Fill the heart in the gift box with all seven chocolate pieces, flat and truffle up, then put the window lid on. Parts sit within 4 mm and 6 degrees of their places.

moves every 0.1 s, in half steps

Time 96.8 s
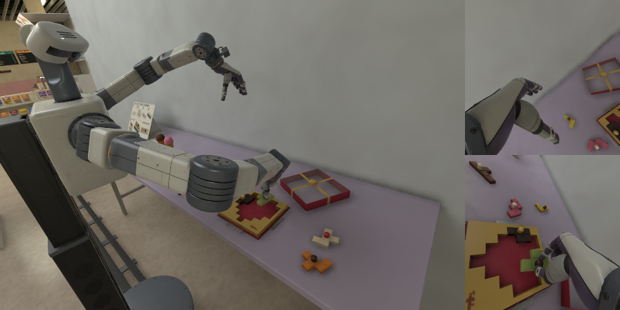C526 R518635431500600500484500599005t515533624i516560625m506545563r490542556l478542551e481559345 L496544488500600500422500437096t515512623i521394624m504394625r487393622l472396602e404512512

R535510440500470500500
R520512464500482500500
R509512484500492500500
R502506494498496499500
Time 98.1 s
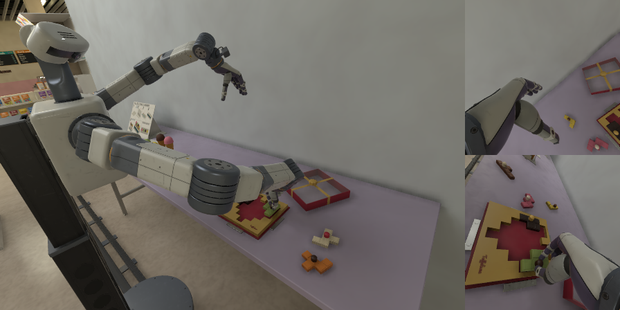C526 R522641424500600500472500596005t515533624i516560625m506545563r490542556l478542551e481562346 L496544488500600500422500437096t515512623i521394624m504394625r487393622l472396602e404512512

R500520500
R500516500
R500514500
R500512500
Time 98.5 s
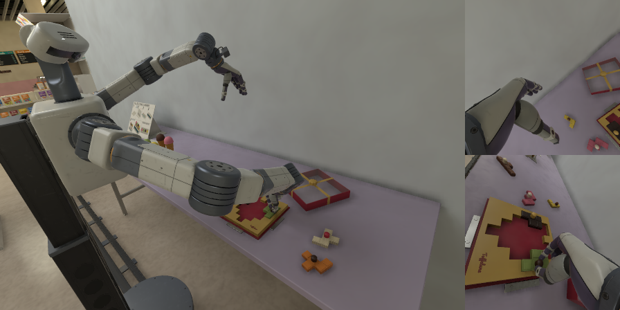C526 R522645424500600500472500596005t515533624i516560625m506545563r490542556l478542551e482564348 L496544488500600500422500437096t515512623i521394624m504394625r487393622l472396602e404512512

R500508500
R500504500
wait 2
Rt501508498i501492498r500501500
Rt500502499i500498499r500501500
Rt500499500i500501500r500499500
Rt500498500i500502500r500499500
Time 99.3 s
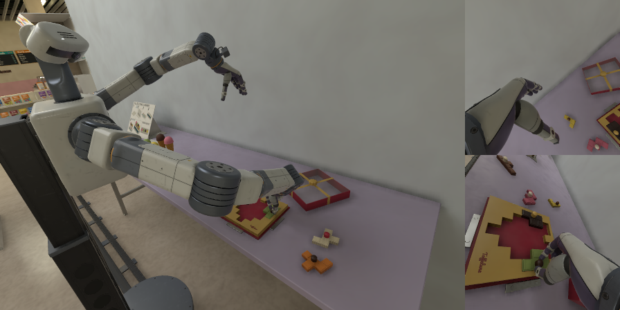C526 R522646424500600500472500596007t515531624i516561625m506545563r490542556l478542551e482564348 L496544488500600500422500437096t515512623i521394624m504394625r487393622l472396602e404512512

Ri500502500
Rt500499500
R500500500t500498500i500503500
R500492500t500499500
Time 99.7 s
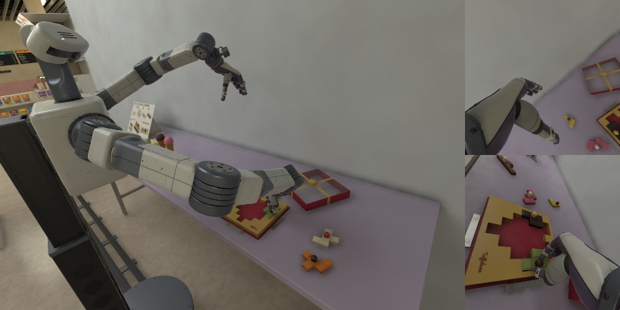C526 R522646424500600500472500596010t515529624i516563625m506545563r490541556l478542551e482564348 L496544488500600500422500437096t515512623i521394624m504394625r487393622l472396602e404512512

R500482503
R498464509502504501500i499502500m500499503r500499502l500499501
R492452525502512501500t500499500m500498507r500499504l501497503
R481456560500530500500m500499508l501498505e506474500
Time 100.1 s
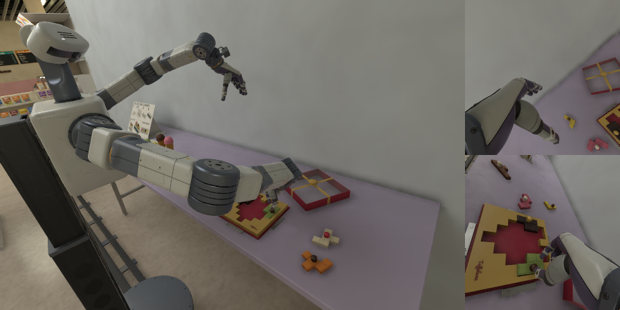C526 R521639427500600500477500597011t515529624i515566625m506543567r490540559l478540553e481562346 L496544488500600500422500437096t515512623i521394624m504394625r487393622l472396602e404512512

R469468596498544499500t500498501r500500506l500499503
R463484613500552500500m500501504r500500505l500500502
R463494610500552500500i500500501m500500502r500500504l500500502
R465500604502550501500m500500502
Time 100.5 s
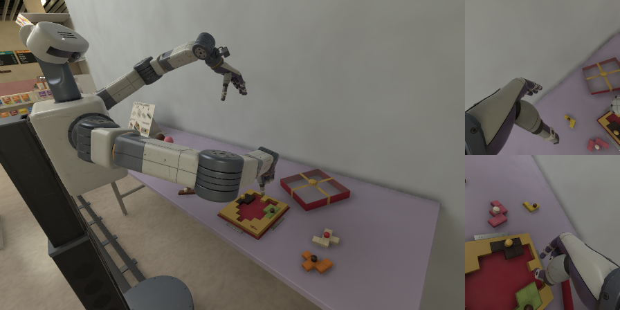C526 R514636447500600499510501600013t515527625i515566626m507544572r490540565l478539557e484559351 L496544489500600500422500437096t515512623i521394624m504394625r487393622l472396602e404512512

R465500601502548501500m500500502r500500502e519512558
R466500602500550500500m500500502l501500502e513538563
R463500613500556500500e510556581
R461498624501560498500
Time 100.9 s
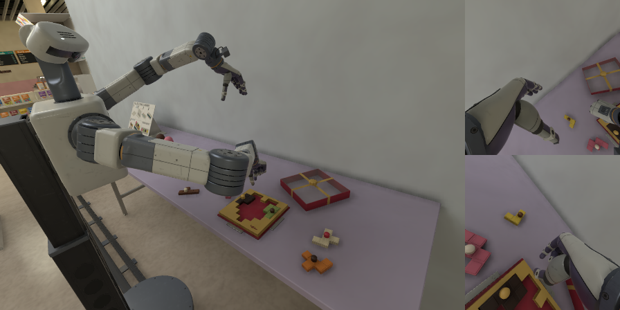C526 R507636468499600499542501591013t515527625i515566626m507543574r490540566l479539559e487564364 L496544488500600500422500437096t515512623i521394624m504394625r487393622l472396602e404512512

R459498633501564498500l500500501
R458500634501566498500
R459504630500564500500e482544655
R458508624500560500500e470534657
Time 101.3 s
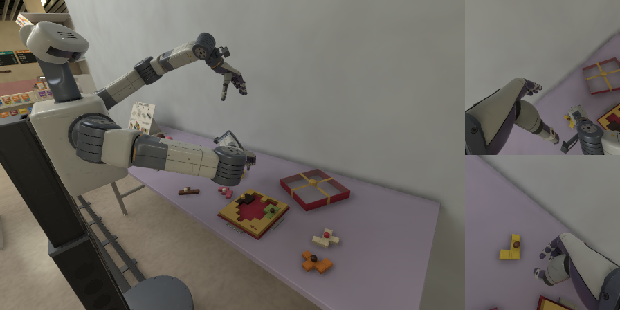C526 R499636493499600500575501566013t515527625i515566626m507543574r490540566l479539559e486575390 L496544488500600500422500437096t515512623i521394624m504394625r487393622l472396602e404512512

R467516605498552499500e461528640
R472526581500540497500e459526611
R484528550500526497500
R495524522
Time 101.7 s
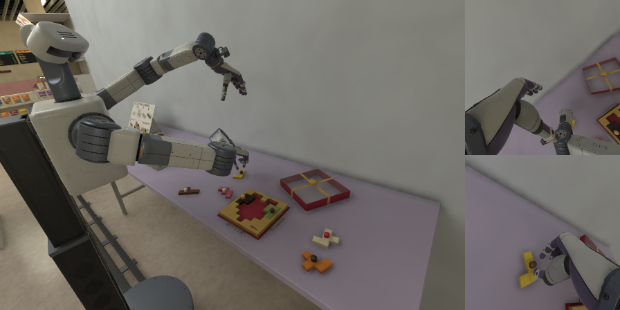C526 R494641508500600500589500546013t515527625i515566626m507543574r490540566l479539559e479579412 L495544489500600500422500437096t515512623i521394624m504394625r487393622l472396602e404512512

R500514506500504500500
hold
hold
hold
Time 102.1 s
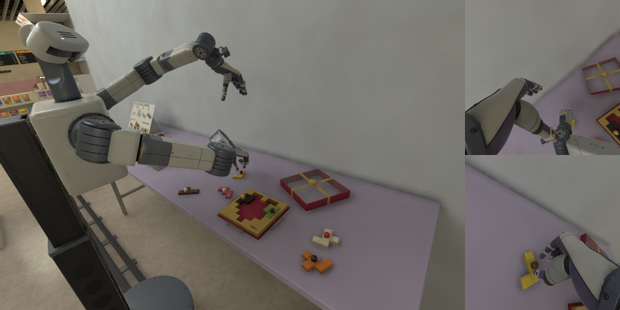C526 R494642508500600500589500545013t515527625i515566626m507543574r490540566l479539559e478580414 L496544488500600500422500437096t515512623i521394624m504394625r487393622l472396602e404512512

R500508500
R500516500
R500524497
R500524497t500506500i501493500
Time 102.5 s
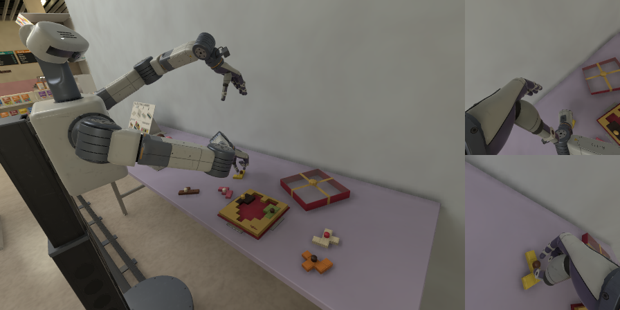C526 R494645508500600500589500545013t515527625i515566626m507543574r490540566l479539559e478581414 L496544488500600500422500437096t515512623i521394624m504394625r487393622l472396602e404512512

R501522498
R502516501t500506500i501492500
Ri500494500
R500504500t501506498i501493498r500500499
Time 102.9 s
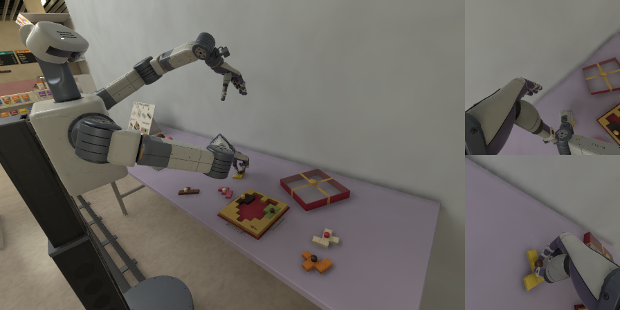C526 R494647508500600500589500545006t515531625i516560627m507543574r490540566l479539559e477583414 L495544488500600500422500437096t515512623i521394624m504394625r487393622l472396602e404512512

Rt501511497i501489496m500500497r500500497l500500498
Rt501515495i502486494l501500497
Rm500500497r500500497
Rm500500497r500500497l501501497
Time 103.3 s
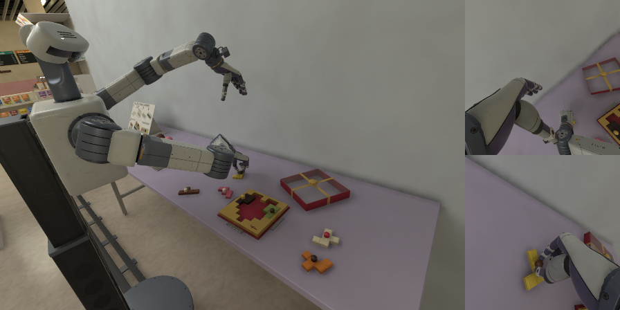C526 R494648508500600500589500545004t515532624i516559626m507544571r490540563l479539557e477583414 L496544488500600500422500437096t515512623i521394624m504394625r487393622l472396602e404512512

Rm500500497r500500497
Rm500500497r500500497l500500498
Rm500500497r500500497l500500498
R500496500
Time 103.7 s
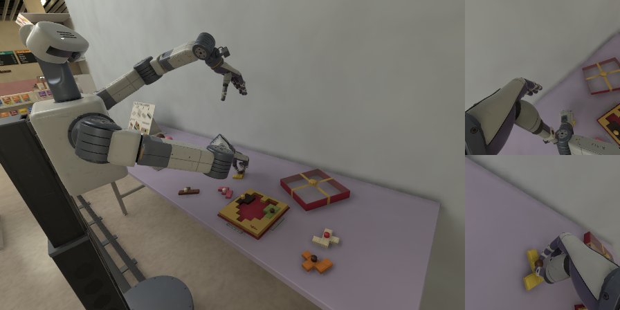C526 R494648508500600500589500545004t515532624i516559626m507544567r490540559l479540554e477583414 L496544488500600500422500437096t515512623i521394624m504394625r487393622l472396602e404512512

R500488500m500500497r500501497l500501498
R501474498500498500500
R501456496500494500500t502513496m500500497l500501498
R506446484500482500500
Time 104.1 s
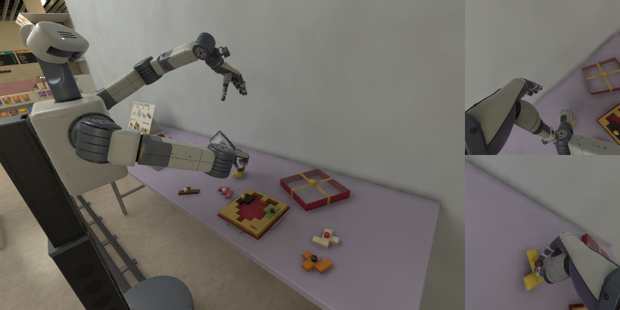C526 R494642507500600500588500547004t515532624i516559626m507544564r490541557l478541552e478581413 L496544489500600500422500437096t515512623i521394624m504394625r487393622l472396602e404512512

R511442465500462500500m500501498r500501499l500501499e540460437
R519454443500442500500e546456405
R522470430500426500500e541458389
R525488424500418503500r499501499e531462388
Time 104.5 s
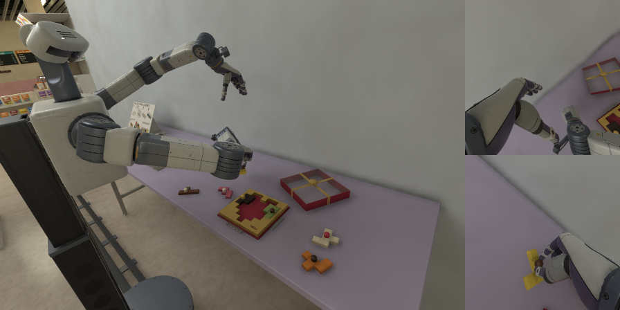C526 R498634497501600500563500578005t515532624i516559626m507545563r490542556l478542551e486574398 L496544488500600500422500437096t515512623i521394624m504394625r487393622l472396602e404512512

R525496424500418503500e522462399
R524500428500420503500e517456418
R521500434500426500500e512460437
R523500436500430500500
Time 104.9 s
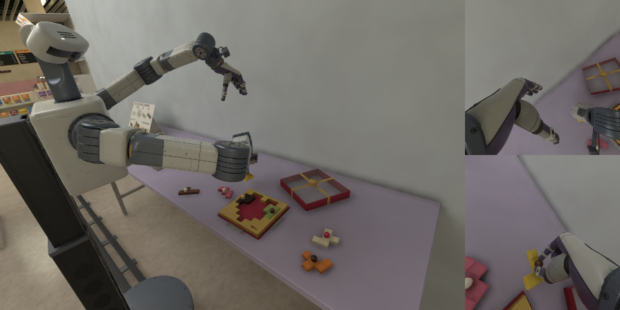C526 R502634483500600499516501599005t515532624i516559626m507545563r490542556l478542551e489566381 L496544489500600500422500437096t515512623i521394624m504394625r487393622l472396602e404512512

R522500437502432501500
R522500437502432501500
R520500436502428501500
R522500430500422500500
